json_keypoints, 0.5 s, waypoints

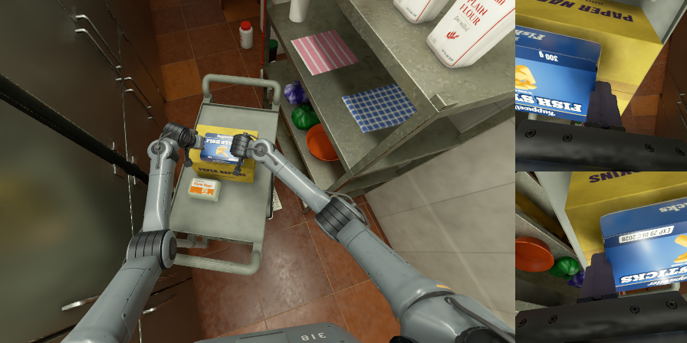R 610 -8 1120, 38 -6 -92, 24 97 3, 0. L 660 189 1122, 30 -12 -95, 26 96 -4, 0. Base. Camera 216 -7 1878, 37 -4 -93, -12 -99 0
{"right": {"points": [564.6, 0.1, 1230.5, 607.6, -17.4, 1119.4, 612.5, 2.0, 1120.0]}, "left": {"points": [624.3, 203.6, 1235.6, 662.9, 198.6, 1121.6, 657.7, 179.3, 1122.5]}, "base": [0.0, 0.0, 0.000]}

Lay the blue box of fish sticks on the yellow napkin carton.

{"right": {"points": [605.9, 9.1, 1208.7, 650.0, -6.6, 1097.7, 654.9, 13.0, 1098.7]}, "left": {"points": [664.3, 206.2, 1212.2, 703.0, 200.5, 1098.3, 697.7, 180.7, 1099.3]}, "base": [-0.1, 0.0, 0.000]}
